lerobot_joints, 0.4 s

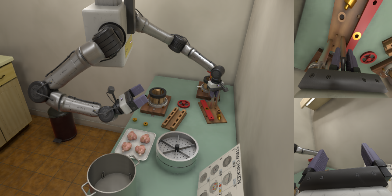R joints -59 10 25 139 -8 44 35, 199 -324 1256, 82 28 49, 28 -96 9, 94. L joints 60 19 -86 45 73 -66 -43, 627 212 946, 0 0 -100, -95 -32 0, 18. Torso joints 666. Base. Camera 308 -1129 1757, -9 84 -54, 99 11 0
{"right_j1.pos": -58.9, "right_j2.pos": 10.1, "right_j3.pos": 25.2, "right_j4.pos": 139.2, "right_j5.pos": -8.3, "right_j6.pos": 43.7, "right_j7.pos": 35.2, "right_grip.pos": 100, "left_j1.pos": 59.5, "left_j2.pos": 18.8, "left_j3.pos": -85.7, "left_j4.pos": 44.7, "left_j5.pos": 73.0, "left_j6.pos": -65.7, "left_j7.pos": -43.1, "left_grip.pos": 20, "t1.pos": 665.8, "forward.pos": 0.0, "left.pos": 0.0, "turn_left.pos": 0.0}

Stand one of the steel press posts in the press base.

{"right_j1.pos": -58.9, "right_j2.pos": 10.1, "right_j3.pos": 25.1, "right_j4.pos": 139.2, "right_j5.pos": -8.4, "right_j6.pos": 43.7, "right_j7.pos": 35.2, "right_grip.pos": 100, "left_j1.pos": 59.9, "left_j2.pos": 19.5, "left_j3.pos": -85.7, "left_j4.pos": 46.2, "left_j5.pos": 72.9, "left_j6.pos": -66.3, "left_j7.pos": -42.3, "left_grip.pos": 0, "t1.pos": 665.9, "forward.pos": 0.0, "left.pos": 0.0, "turn_left.pos": 0.0}
